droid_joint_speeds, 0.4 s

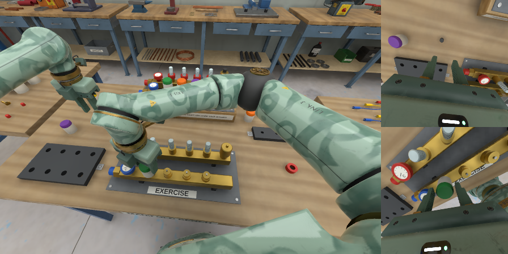R joints 88 2 -89 102 -135 113 102, 350 65 985, 0 0 -100, -64 -77 0, 50. L joints 91 31 -79 67 122 -118 -129, 594 235 1024, 1 1 -100, -40 -92 -1, 37. Torso joints 349. Base. Head -14 50. Camera 137 -18 1381, 62 -15 -77, -24 -97 0

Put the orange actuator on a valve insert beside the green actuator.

[0.34, 0.20, 0.16, 0.14, 0.29, 0.16, -0.38, 0.55, 0.00, 0.00, 0.00, 0.00, 0.00, 0.00, 0.00, 0.67, 0.000, 0.000, 0.000, 0.000, 0.00, 0.00]
